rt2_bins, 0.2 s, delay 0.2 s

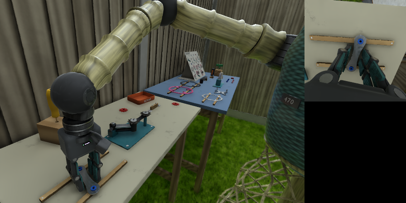R 764 106 23, 0 0 -100, 70 72 0, 32. Camera 609 415 369, -2 -93 -38, -100 0 6

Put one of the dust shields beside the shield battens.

0 120 111 142 120 121 111 190
